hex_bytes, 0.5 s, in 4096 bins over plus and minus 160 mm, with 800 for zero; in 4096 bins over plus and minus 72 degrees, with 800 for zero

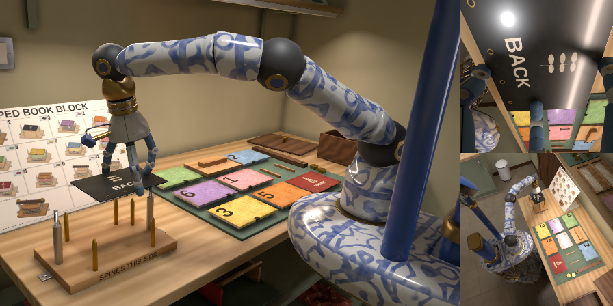R -179 330 831, 19 97 15, -21 -11 97, 101, tips 0 -71 150, 77 44 144, -13 8 147. Base. Camera 508, 2 31 95, 100 -8 0

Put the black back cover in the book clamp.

9886BAA01805806807647800800800800800800800800800800800800
